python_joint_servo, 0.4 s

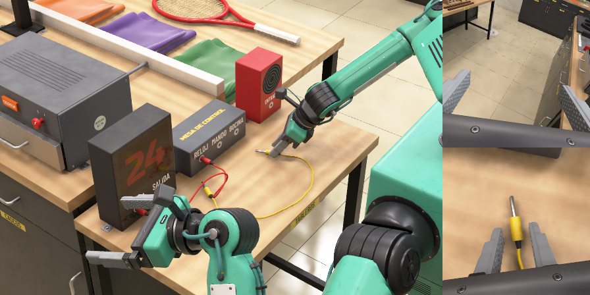R joints 100 54 -125 115 -128 39 56, 606 -237 874, 51 24 -83, 41 -91 -1, 32. L joints -19 66 70 143 59 -85 -137, 408 513 1260, 92 27 -29, 31 -95 9, 110. Torso joints 625. Base. Camera -247 1037 2040, 50 -62 -60, -78 -62 -2
right.servo_j([1.739, 0.940, -2.174, 1.999, -2.225, 0.677, 0.986])
right.gripper.move(0.032)
left.servo_j([-0.335, 1.158, 1.217, 2.490, 1.035, -1.481, -2.384])
left.gripper.move(0.110)
torso.move(0.625)
base.move(0.000, 0.000, 0.000)

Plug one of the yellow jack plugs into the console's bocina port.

right.servo_j([1.722, 0.928, -2.177, 1.984, -2.251, 0.665, 1.002])
left.servo_j([-0.336, 1.156, 1.217, 2.491, 1.034, -1.480, -2.385])
